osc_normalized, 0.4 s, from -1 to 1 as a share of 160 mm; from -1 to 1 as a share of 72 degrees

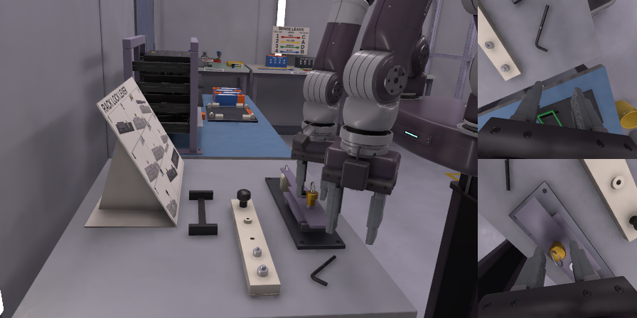R 340 45 86, 0 0 -100, 88 -47 0, 40. L 363 316 140, 1 0 -100, -82 57 0, 48. Base. Camera 603 834 419, -12 -94 -31, -99 11 5

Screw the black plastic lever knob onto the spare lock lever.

[0.000, 0.001, 0.205, -0.003, 0.002, 0.000, 0.14, 0.002, 0.000, -0.001, 0.000, 0.000, 0.000, -0.02, 0.000, 0.000, 0.000]
